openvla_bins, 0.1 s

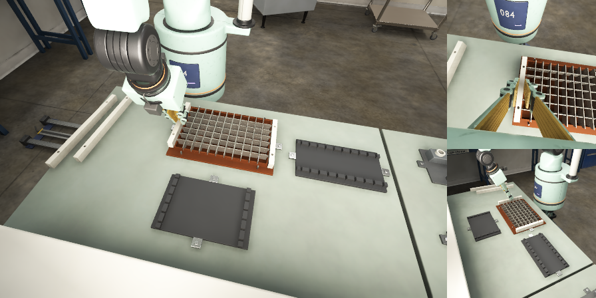R -146 -104 727, 6 22 97, 98 18 -10, 15. Camera 581, 3 -61 -79

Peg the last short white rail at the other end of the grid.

128 129 130 128 128 128 0
